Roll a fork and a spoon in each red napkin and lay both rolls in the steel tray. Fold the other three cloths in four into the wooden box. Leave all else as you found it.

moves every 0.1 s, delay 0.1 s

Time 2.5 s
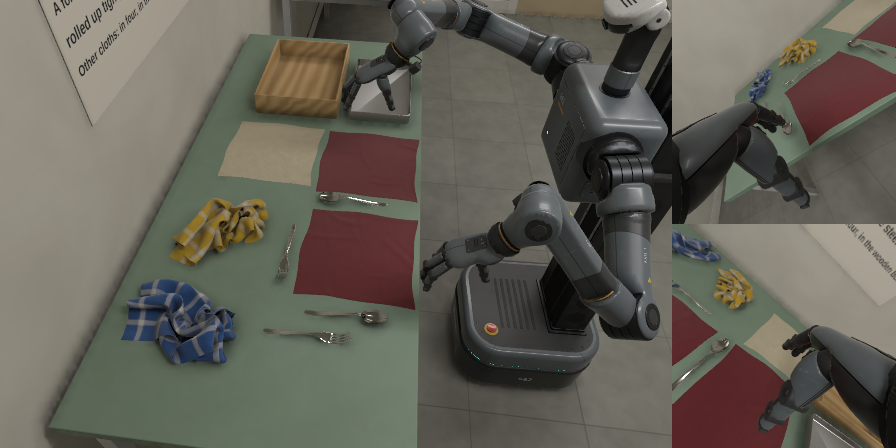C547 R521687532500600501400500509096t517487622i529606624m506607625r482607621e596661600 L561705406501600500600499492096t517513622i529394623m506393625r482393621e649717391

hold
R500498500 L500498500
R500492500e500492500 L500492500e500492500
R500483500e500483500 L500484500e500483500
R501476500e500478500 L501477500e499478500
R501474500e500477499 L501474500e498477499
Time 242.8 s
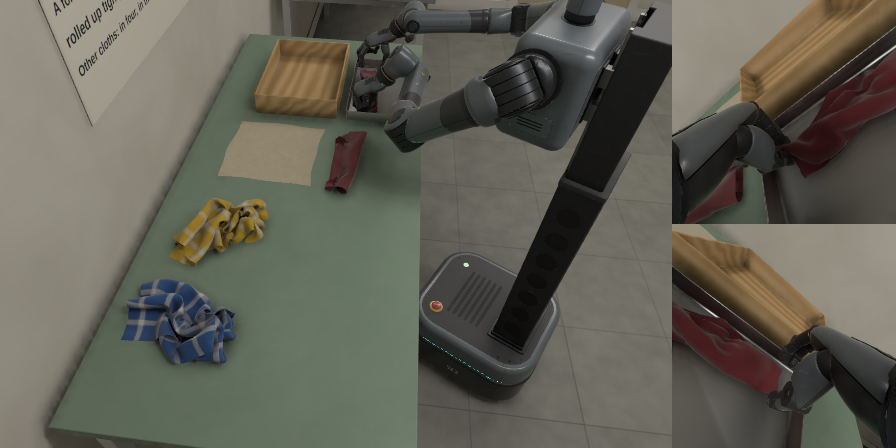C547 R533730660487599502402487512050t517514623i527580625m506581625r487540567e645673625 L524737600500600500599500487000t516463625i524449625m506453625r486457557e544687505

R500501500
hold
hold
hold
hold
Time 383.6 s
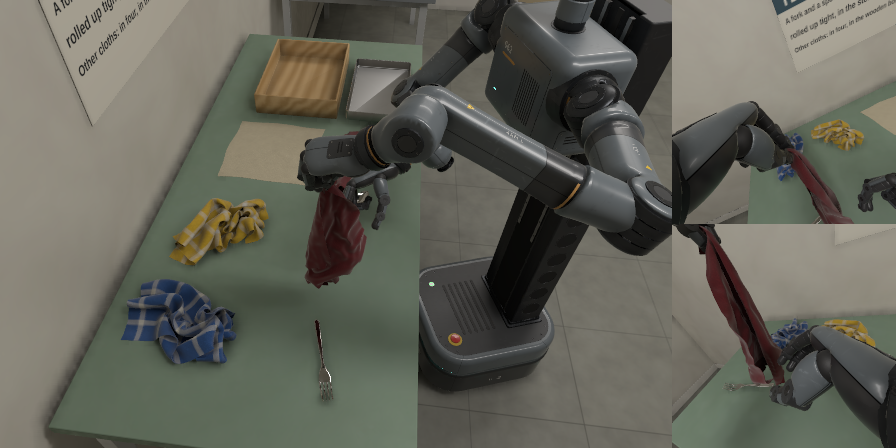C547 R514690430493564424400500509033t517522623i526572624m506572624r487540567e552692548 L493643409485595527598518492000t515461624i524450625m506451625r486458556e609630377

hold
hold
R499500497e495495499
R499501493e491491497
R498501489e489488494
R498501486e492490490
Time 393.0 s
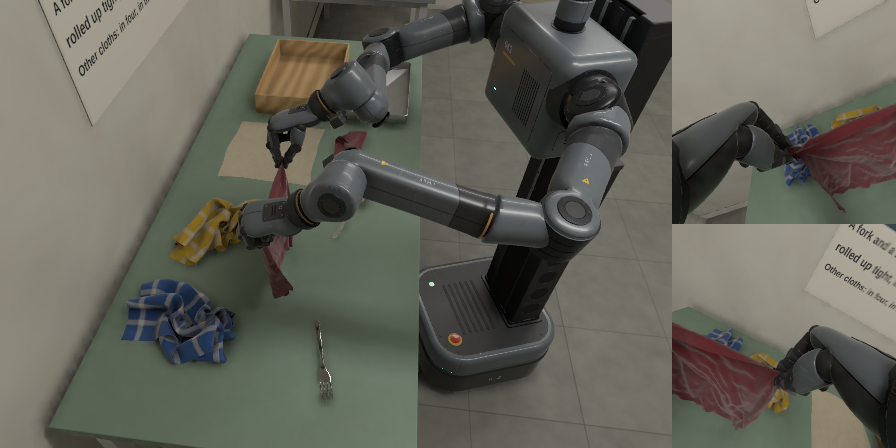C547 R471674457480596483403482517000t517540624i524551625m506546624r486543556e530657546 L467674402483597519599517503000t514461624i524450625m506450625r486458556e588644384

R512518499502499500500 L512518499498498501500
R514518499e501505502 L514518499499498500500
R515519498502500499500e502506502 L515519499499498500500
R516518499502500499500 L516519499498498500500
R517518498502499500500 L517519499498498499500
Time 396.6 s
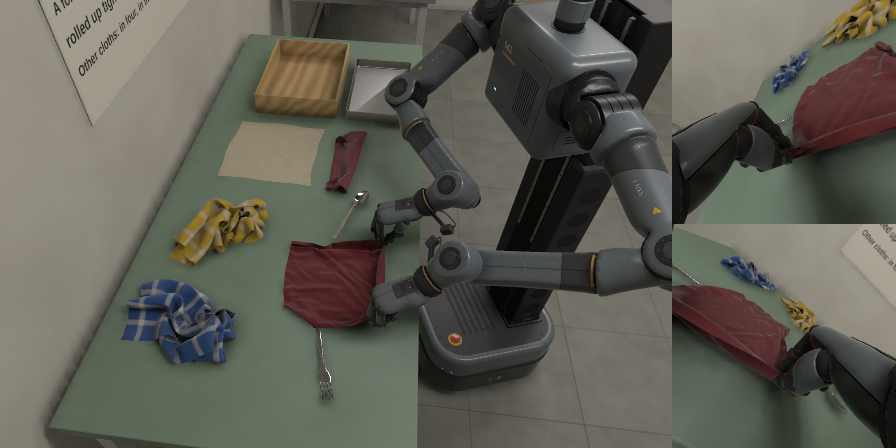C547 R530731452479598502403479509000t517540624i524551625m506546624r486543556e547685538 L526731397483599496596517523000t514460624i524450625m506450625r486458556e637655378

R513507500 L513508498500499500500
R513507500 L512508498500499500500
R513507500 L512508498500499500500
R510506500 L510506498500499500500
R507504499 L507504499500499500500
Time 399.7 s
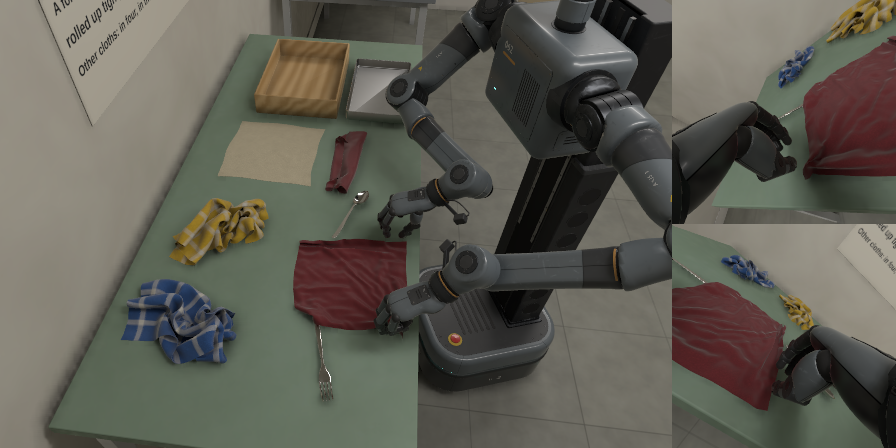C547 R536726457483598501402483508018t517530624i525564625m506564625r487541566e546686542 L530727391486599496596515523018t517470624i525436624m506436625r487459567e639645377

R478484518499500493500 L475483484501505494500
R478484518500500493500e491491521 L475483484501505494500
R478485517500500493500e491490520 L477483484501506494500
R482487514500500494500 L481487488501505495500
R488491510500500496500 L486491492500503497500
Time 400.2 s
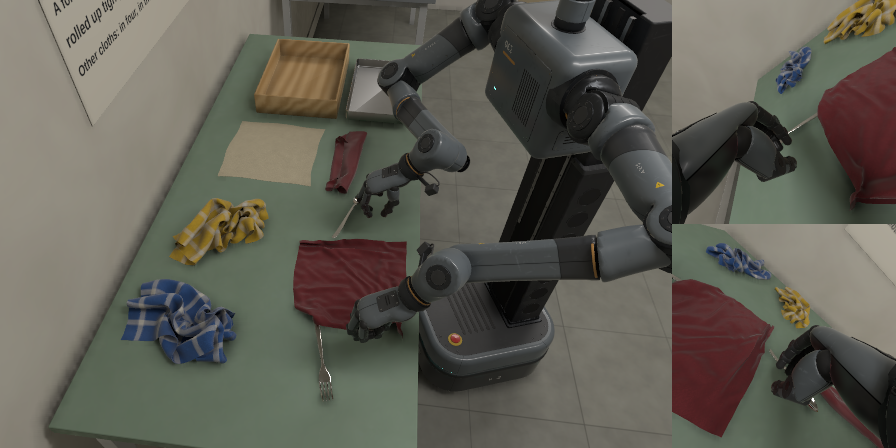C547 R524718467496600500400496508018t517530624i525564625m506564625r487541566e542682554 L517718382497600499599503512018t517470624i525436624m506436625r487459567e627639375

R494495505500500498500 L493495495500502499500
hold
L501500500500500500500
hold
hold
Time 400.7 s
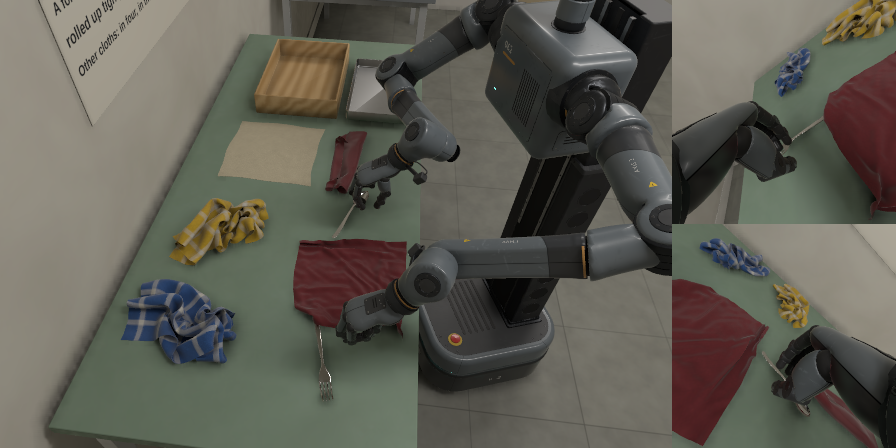C547 R521715469500600500400500508018t517530624i525564625m506564625r487541566e541681557 L513716379500600500600500509018t517470624i525436624m506436625r487459567e624639375

Rt500495501i501506502m500496497
Rt500483502i502519503m500485486
Rt500469501i503532501m500482470
Rt500467498i503532497m500486460
Rt500475496i502520496m500495468
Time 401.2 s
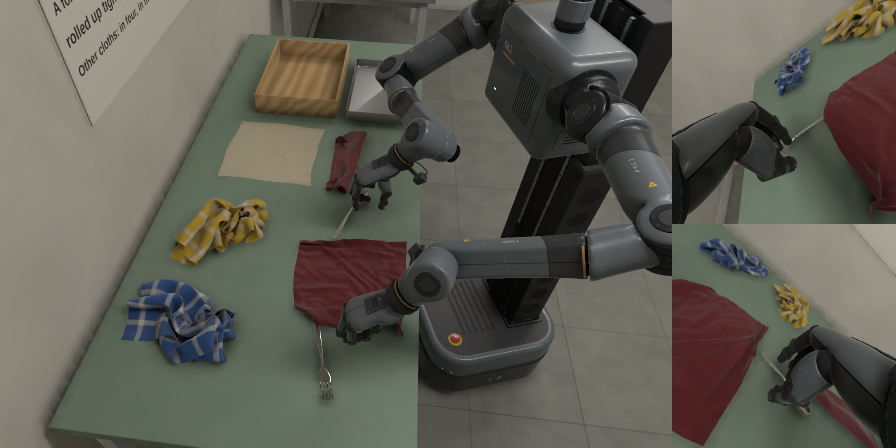C547 R521716469500600500400500508038t517513626i527585628m506549608r487541566e541681557 L513716380500600500600500509018t517470624i525436624m506436625r487459567e624639375

hold
Rt500494498m500500494
hold
Li500500501
Lt499505501i500494502m500504498
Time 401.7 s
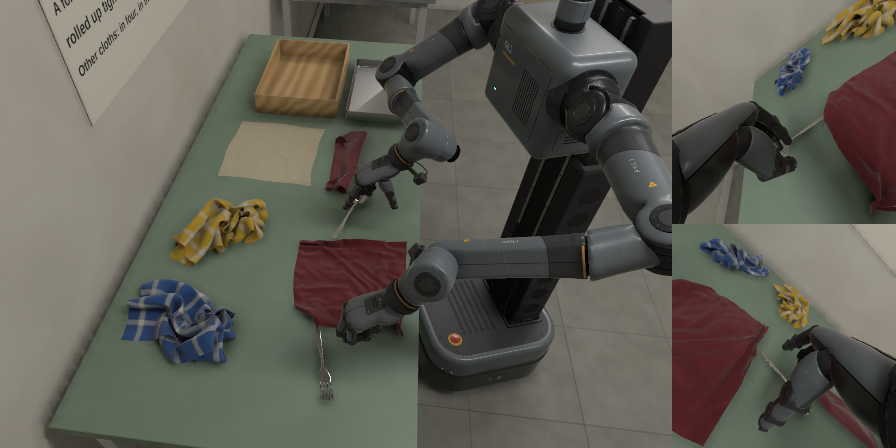C547 R521716469500600500400500508070t517488622i529605624m506544575r487541566e541681557 L513716380500600500600500509018t517470624i525436624m506436625r487459567e624639375

Lt499517502i502481503m500515486
Lt499531501i503468501m500520469
Lt500535498i503470498m500512462
Lt501526496i502480496m500505471
hold
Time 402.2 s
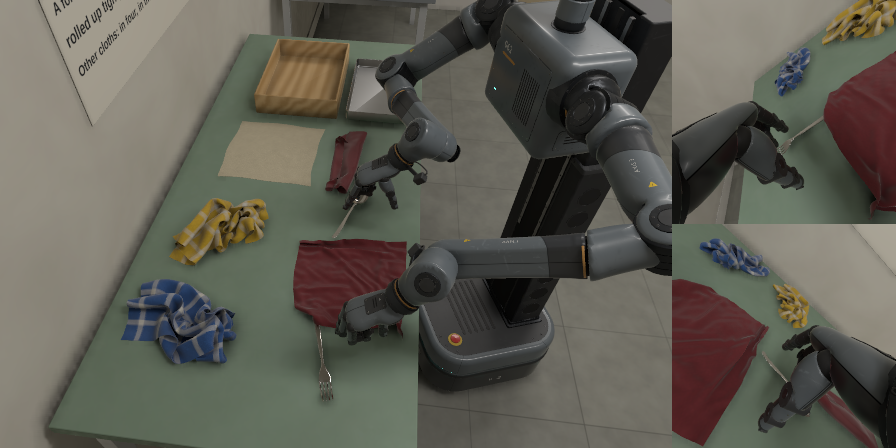C547 R521716469500600500400500508070t517487622i529605624m506544575r487541566e541681557 L513716380500600500600500509059t516504624i528401626m506456587r487459567e624639375

Lm500502493
Lm500500495
hold
R500500501t500510502i500496501 L499500500t500490502i500504501
R499501503500501500500t500516501i499491501 L498500500t500484502i499509501
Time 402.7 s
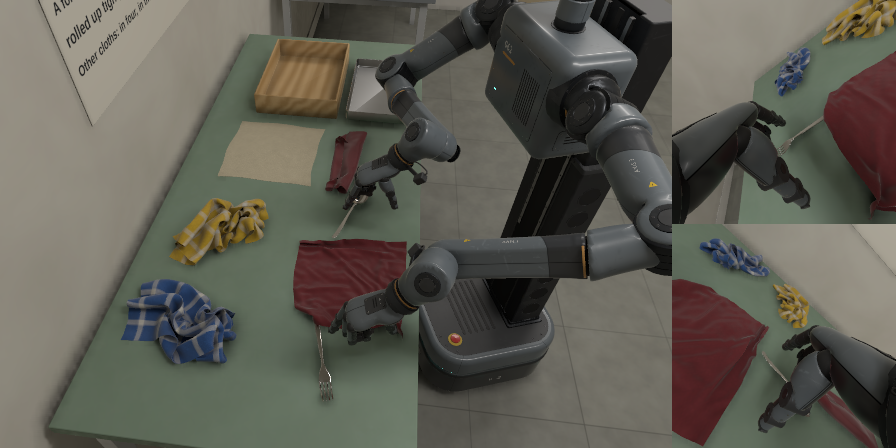C547 R521716469500600500400500508070t517488622i529605624m506544575r487541566e541681557 L513716380500600500600500509070t517513622i529396624m506456575r487459567e623639375

R498502504500502500500t500516497i499488501 L496502500t500484497i499511501
R497503506500504500500t500512492i499488497 L494503500t500489493i499511497
R496504508500505500500t500512485i499489492 L493504499t500490487i499511493
R496504509500504500500t500511488i499489486 L492504499500499500500t500489487i499511486
R497504509500504500500t500511492i499489487 L492504499t500489491i499511487
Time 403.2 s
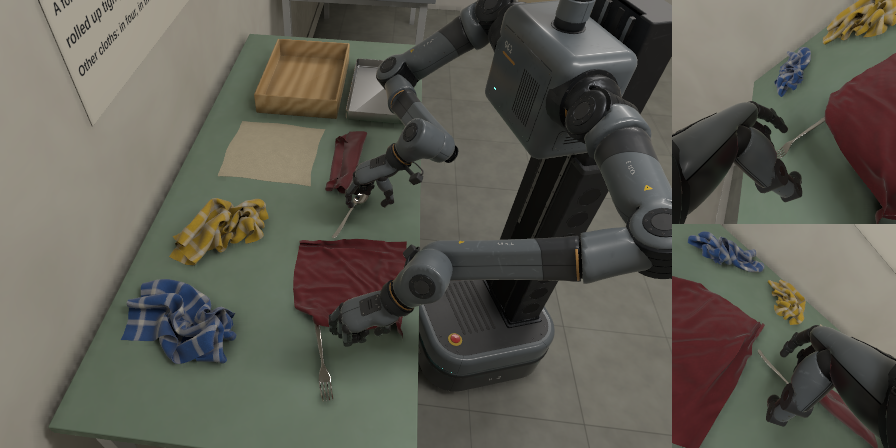C547 R520717472500600500401500513038t517510615i527586622m506544575r487541566e541682558 L511717379500600500600500509040t517491616i527413622m506456575r487459567e621642375

R497504509500505500500t500510498i499490493 L492503499t500489496i499510492
R496504508500505500500t500511499i499490497 L492504499t500490499i499511497
R496504508500504500500t500509500i499489499 L492504499t500490500i499510499
R497504508500504500500t500499500i500498499m500500499 L492504499500499500500t500499500i500501499
R497504509500504500500t500492500i500500501 L492504499t500499499i500503498m500500498r500500498
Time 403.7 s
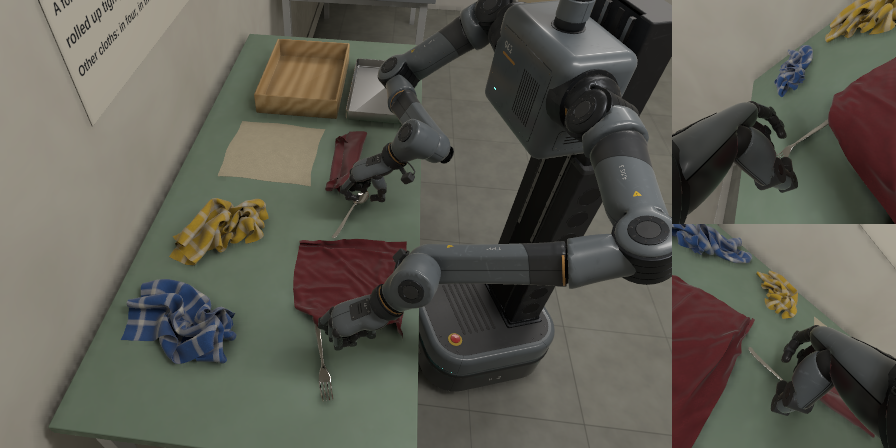C547 R517719477500600500402500522011t517528608i526567609m506544575r487541566e543683562 L506719379500600500600500510012t517473608i526432609m506456575r487459567e617647376

R497504509500505500500t500498500i499496500 L492504500t500505500i500503500m500500501r500501500
R497504508500505500500t500502500i499495500 L492503499t500499500m500500501
R496504508500504500500 L492503499t500497500i500503501m500500501r500500501
R496503509500504500500t500504500e500499505 L492504499t500496500
R496503509500505500500t500504500e500499505 L492505499500499500500t500500499
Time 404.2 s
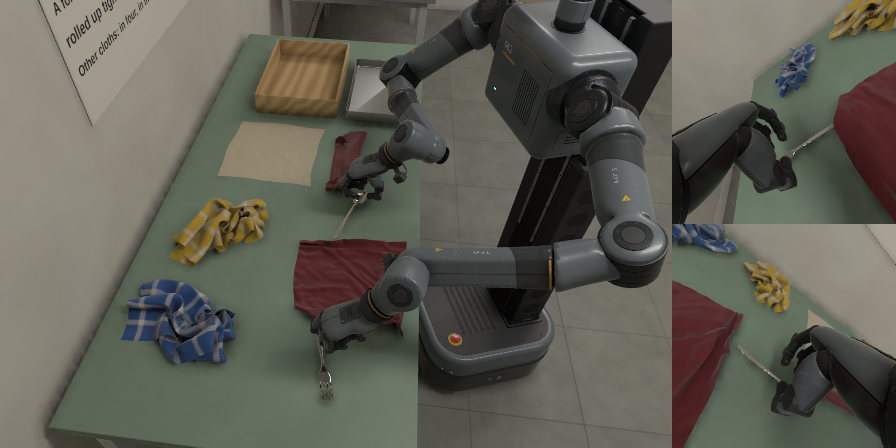C547 R516722481500600500405500530012t517525608i525564609m506544575r487541566e544684564 L502722378500600500599500510010t517473607i526436609m506456575r487460567e613651377

R496504508500505500500 L492504499t501494498i500507497m500500498r500500498
R497504508500504500500t501504498i500494498m500500499r500500499 L492504499t500499500i500501500m500500499r500500499
R497504508500504500500t500501500i500499500m500500501r500500501 L493504499t500498500i500503499
R497505508500504500500t500499500i500502500m500500501r500500501 L493504499t499501501i500497502m500500501r500500501
R497505507500505500500t500499501i500503501 L493505499499499500500
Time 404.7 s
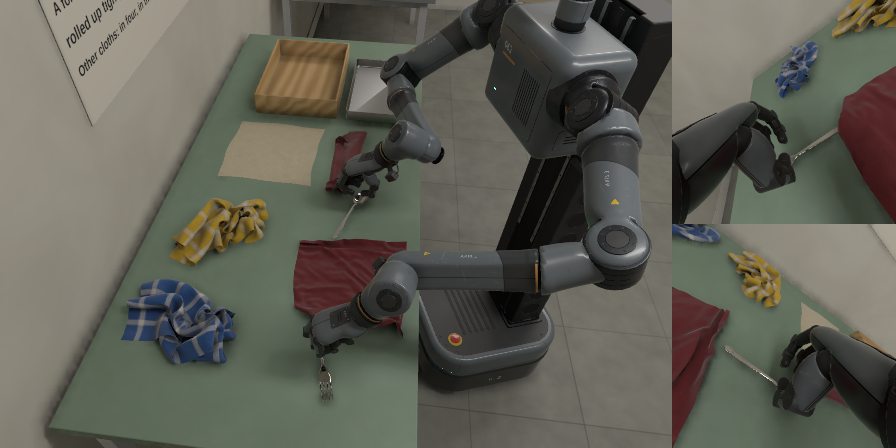C547 R514724486500600500408500538006t517530607i525561608m506544575r487540567e545685566 L497724378500600500599500511005t518470607i525440608m506456574r487460566e609654379

R497505506500505500500 L494506500
R498506505500504500500 L495506500i500499500
R498507505500503500500 L495506499
R498507505 L495507499
R498508505 L496507500
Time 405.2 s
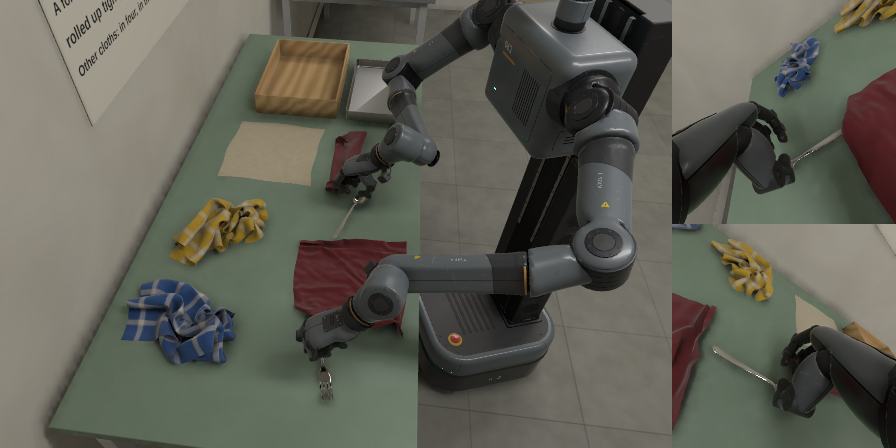C547 R512727489500600500411500545007t517529608i525563609m506544575r487541567e547686568 L494727377500600500599500512007t517470607i525437609m506456575r487460567e605657380

R499509503 L498509500
R500509501 L499509499
R500507500 L500508500
R500505500 L500505501
L500503500
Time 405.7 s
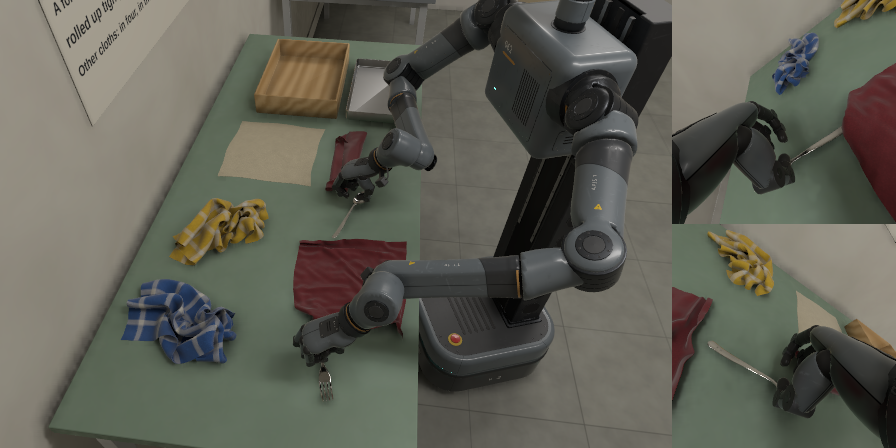C547 R512731490500600500411500545007t517529608i525563609m506544575r487541567e548687568 L493732377500600500599500512007t517470607i525437609m506456575r487460567e604659381

hold
hold
R500502500 L501501500
R500504500 L501504500e500499500
R501506499 L500507500e498501501
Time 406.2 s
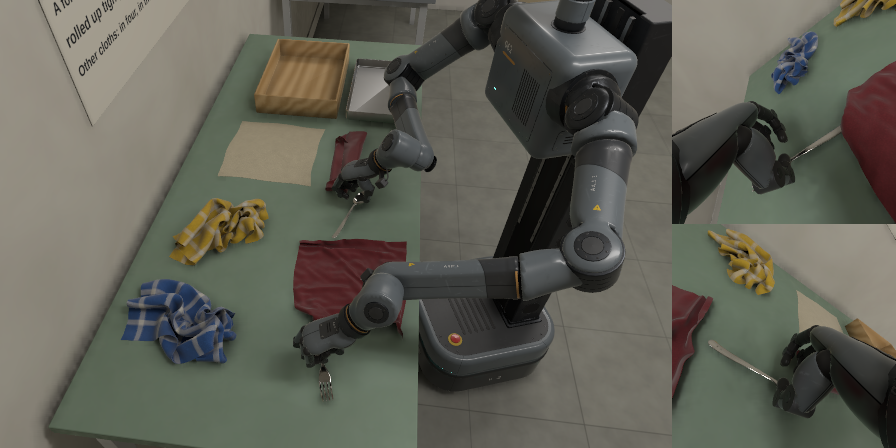C547 R512732490500600500411500545007t517529608i525563609m506544575r487541567e548687568 L493733377500600500599500512007t517470607i525437609m506456575r487460567e604659381

R501508499 L500509500e497502501
R500509500 L500510500e498505502
R500509500 L500510500e498505502
R501509500 L500510500
R501508500e499499499 L500510500
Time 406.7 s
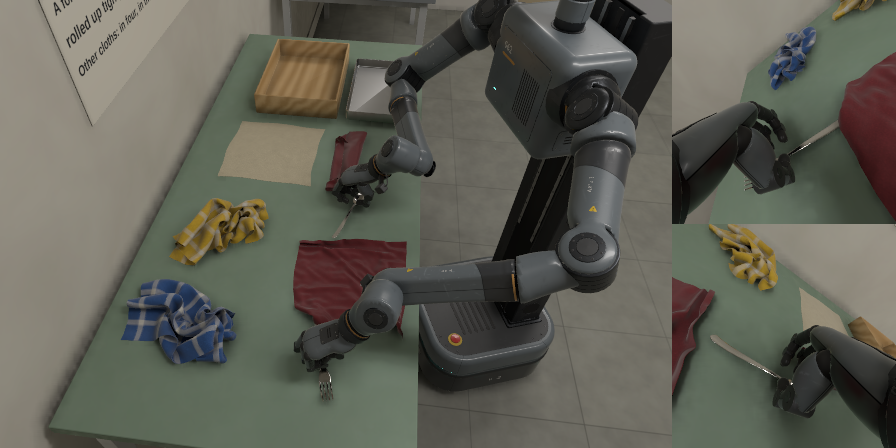C547 R512737490500600500411500545007t517529608i525563609m506544575r487541567e549689568 L493738377500600500599500512007t517470607i525437609m506456575r487460567e603661382

R500506500 L500508500
R500505500 L500505500
L500503501
hold
hold
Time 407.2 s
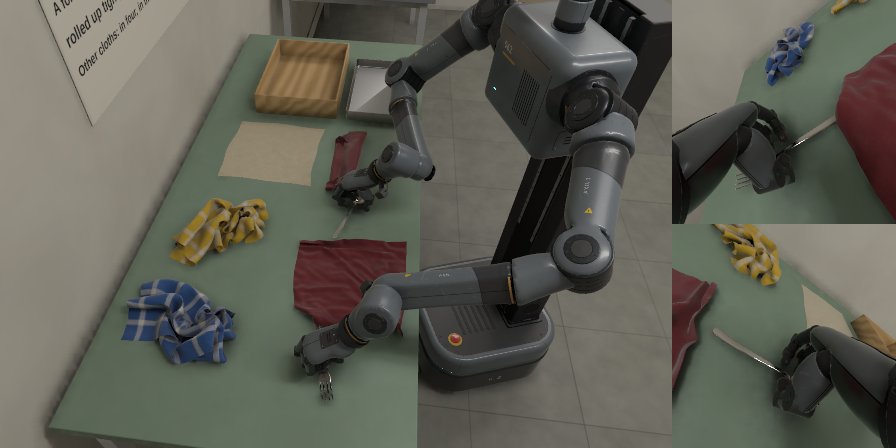C547 R512739490500600500411500545007t517529608i525563609m506544575r487541567e549688568 L493741377500600500599500512007t517470607i525437609m506456575r487460567e602663383

hold
Rt500506500i500495500 Lt500495500i499505500
hold
Ri500495500 Li499505500
Ri500495500 Lt500498500i499505500
Rt500502500i500495500 Lt500498500i499505500
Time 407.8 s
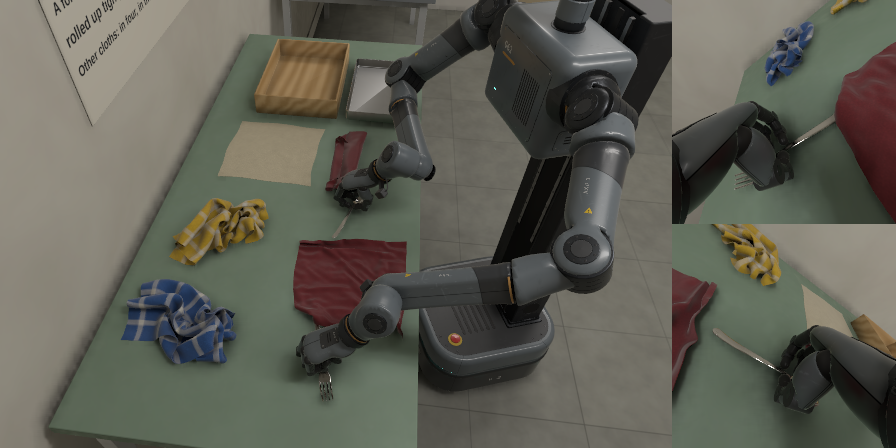C547 R512739490500600500411500545000t517535608i525558609m506544575r487541567e549688568 L493741377500600500599500512000t517466607i525442609m506456575r487460567e602663383

Rt500503500i500495500 Lt500497500i499505500
Rt500499499i500499499 Lt500501500i500501500
Rt500502498i500498498m500500498r500500498 Lt501499499i500502498m500500499r500500499
Rt501504497i500497497m500500497r500500497 Lt501497498i500503497m500500497r500500497
Rm500500497r500500497
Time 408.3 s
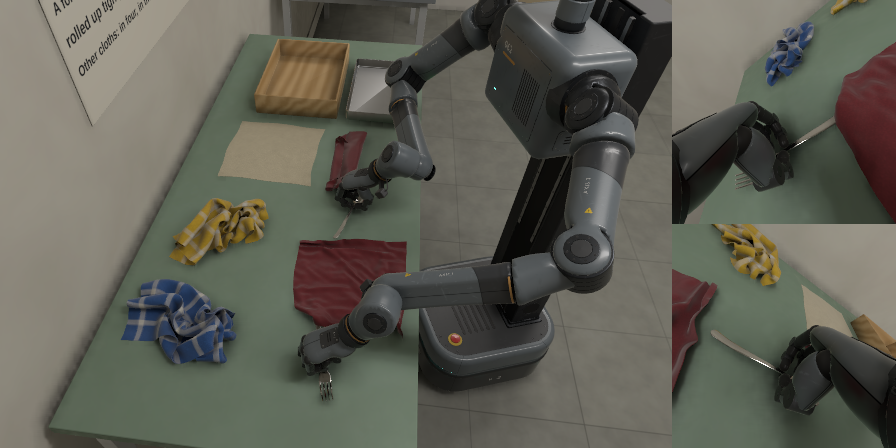C547 R512739490500600500411500545000t517536607i525554608m506544573r487541565e549688568 L493741377500600500599500512000t517465607i525446609m506456574r487460565e602663383

Ri500497499m500500497r500500497 Lt501495498i500504498m500500497r500500497
Rm500500497r500500497 Lt500496499m500500497r500500497
Rt500502500m500500497r500500497 Li500504498m500500497r500500497
Rm500500497r500500497 L500500500m500500497r500500497
Li500504498m500500497r500500497
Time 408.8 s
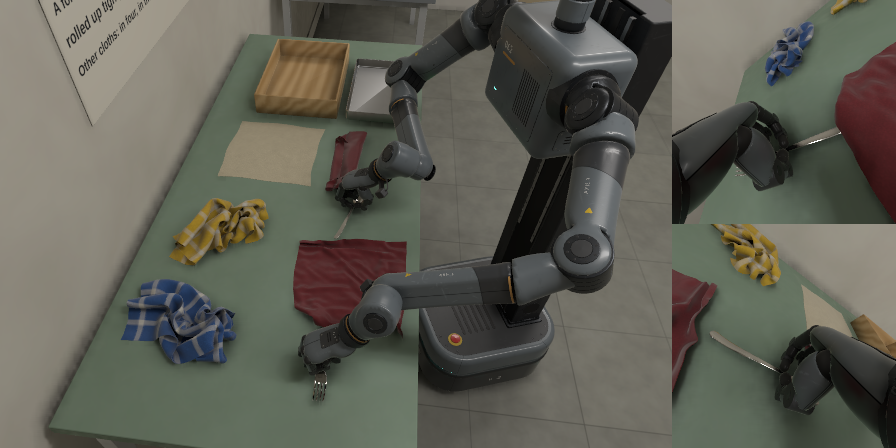C547 R512739490500600500411500545000t518537607i525553608m506544569r487541560e549688568 L493741377500600500599500512000t517464607i524447609m506456569r487460560e602663383

Rm500500498r500501498 L500499499m500500497
R499499501 L500498498m500500497r500499498
R499497501 L500496496
R500495500 L500494495
R501493500t500503499i500497499 L501493495
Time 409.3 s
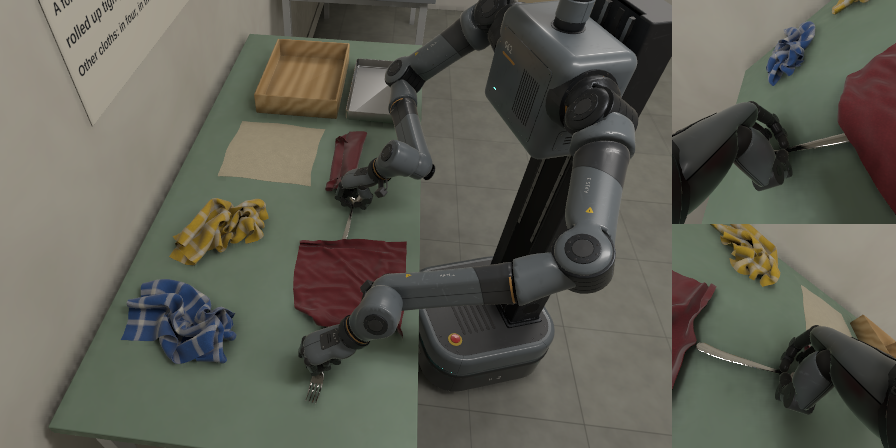C547 R512738490500600500411500545000t518538607i524553608m506544567r487542559e548688568 L493740376500600500599500512000t517463607i524448608m506456565r487459558e602662382

R501492500 L501492496
R500492500 L501491496
R500491500 L500491497i500503499m500500501r500499501
R500491500 L500492497
R500491500 L500491497
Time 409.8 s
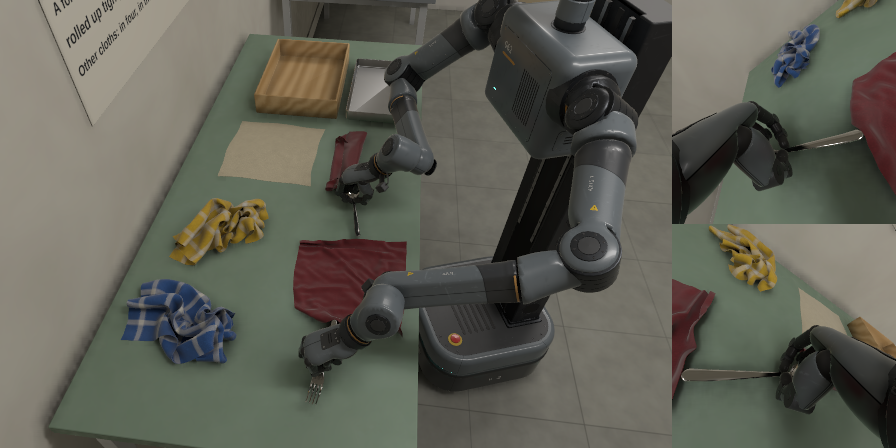C547 R512734490500600500411500545000t517538607i524552608m506544567r487542559e548688568 L494736374500600500599500512000t517464607i524448609m506456565r487458558e603659381

R500492500 L500491497
R500492500 L501491497
R500492500 L501493498
R500494500 L500494498
R500496500 L500496499
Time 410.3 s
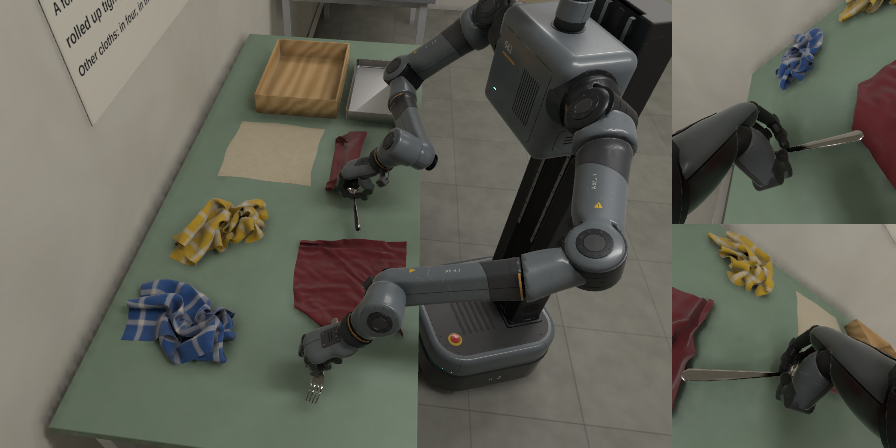C547 R512730490500600500411500545000t517538607i524552608m506544567r487542559e547687568 L494732372500600500599500512000t517464607i524448609m506456566r487458559e604657381

hold
hold
hold
R500500501500501500500 L499500501 B500500501
R501500503 L499500503 B501500503
R503500504 L499499504 B503500507
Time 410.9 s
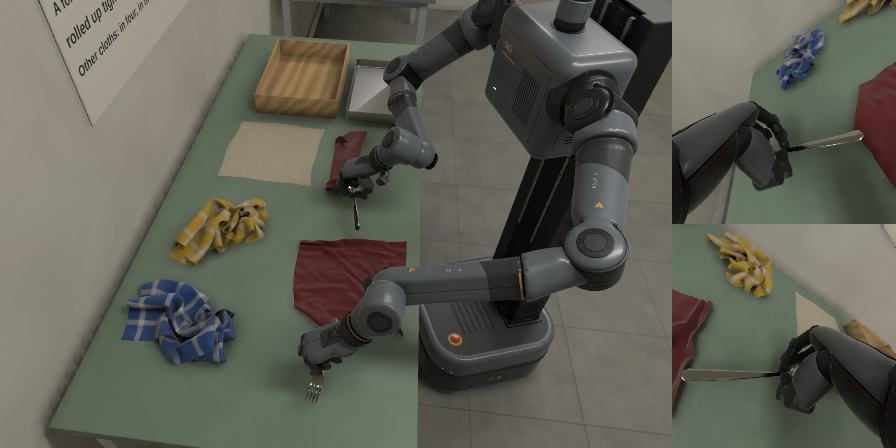C547 R512729490500600500411500545000t517538607i524552608m506544567r487542559e547687568 L494731372500600500599500512000t517464607i524448609m506456566r487458559e604657380

R503500505501501500500 L500500505500501500500 B504500511
R504500506 L499500507 B505500515
R505500508500502500500 L498500509500502500500 B505500517
R505500511500503500500e502499510 L496500513500503500500 B506500519
R505500515500503500500 L493500517500503500500 B507500521
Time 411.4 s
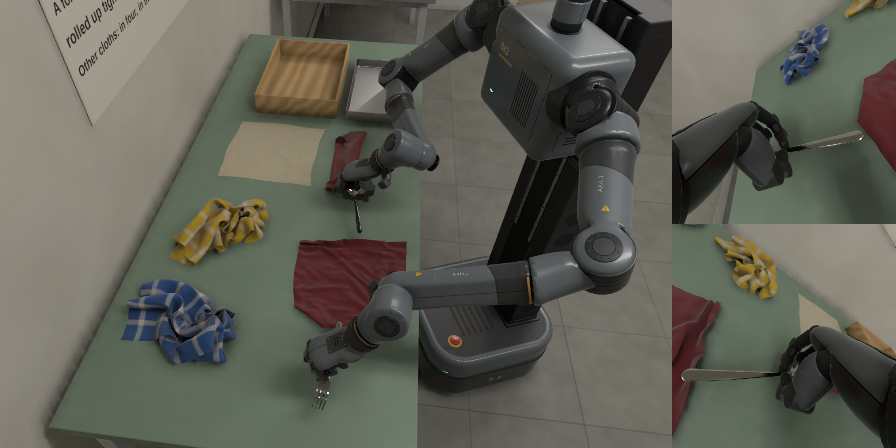C547 R513729487500600500410500543000t517538607i524552608m506544567r487542559e544688566 L497731369500600500599500515000t517464607i524448609m506456566r487458559e607657379

R505500516500503500500 L491500519500503500500 B508500522
R504500518500504500500 L490500520500504500500 B508500522
R505500518500504500500 L488499521500504500500 B508500522
R505500519500504500500 L488499521500504500500 B507500521
R504500519500504500500e501497514 L488499521500504500500 B507500520
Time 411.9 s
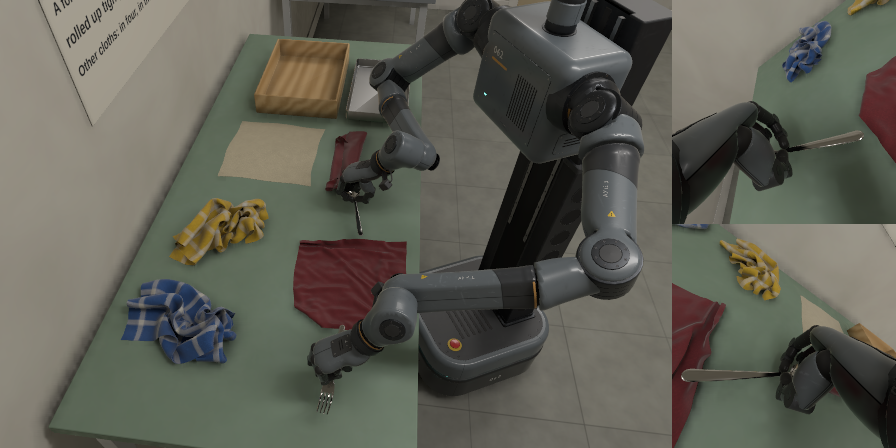C547 R513729486500600500409500542000t517538607i524552608m506544567r487542559e536688565 L499731367500600500599500516000t517464607i524448609m506456566r487458559e610660378

R504500518501504500500e496491514 L488500521500504501500 B506500518
R503499516501504500500e495490513 L487500519500504501500 B505500516
R502499515500504500500e497491512 L488500517500504500500 B504500513
R502500513500503500500e498493511 L490499514500503500500 B504500509
R501500511500502500500e499495508 L491499512500502500500 B503500506
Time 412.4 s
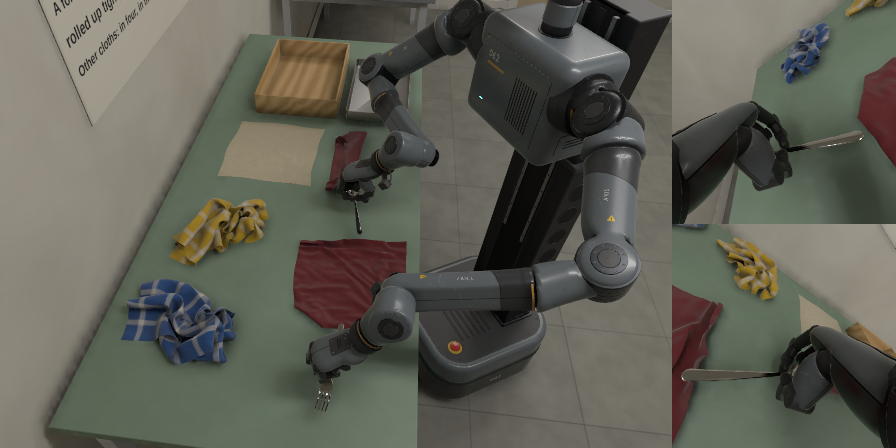C547 R512729487500600500410500543000t517538607i524552608m506544567r487542559e529684566 L497731369500600500599500515000t517464607i524448609m506456566r487458559e609662378

R500500509500502500500e500497506 L491499510500502500500
R500500506e500498504 L493500508
R500499505501501500500 L496500506500501500500
R500499504 L497499504500501500500
R500500501500501500500
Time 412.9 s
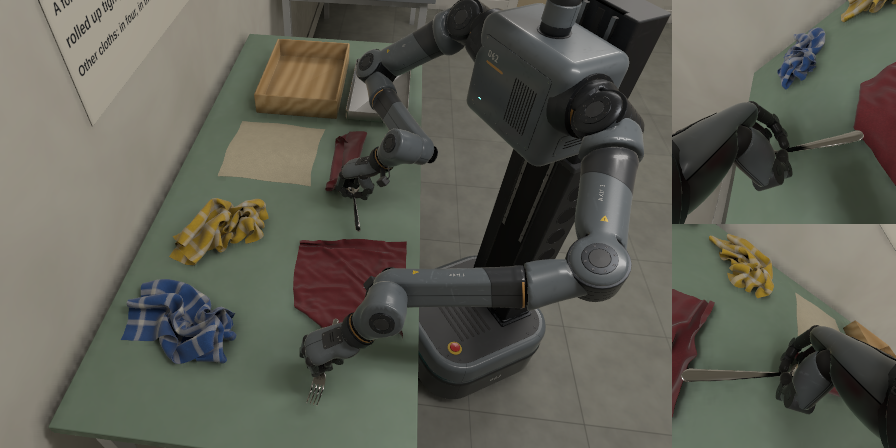C547 R512729490500600500411499545000t517538607i524552608m506544567r487542559e528683568 L494731372500600500599500513000t517464607i524448609m506456566r487458559e606663379

hold
R500500500t501502500i500497498 Lt502496498i500503498
hold
hold
hold
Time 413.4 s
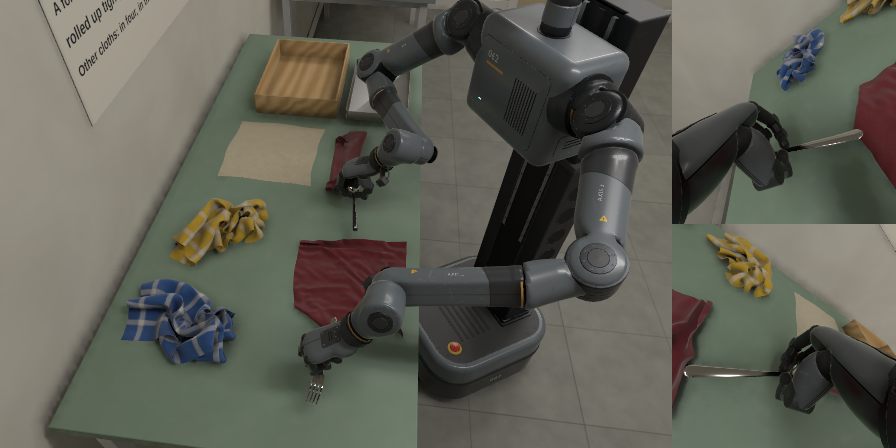C547 R512729490500600500411500545000t517538607i524552608m506544567r487542559e528683568 L494731372500600500599500512000t517464607i524448609m506456566r487458559e606663379

R499500495e494496494
R497499489500501500500e489492487
R495498482e486491480
R494498477500502500500e487492475
R494498475500502500500e489494473
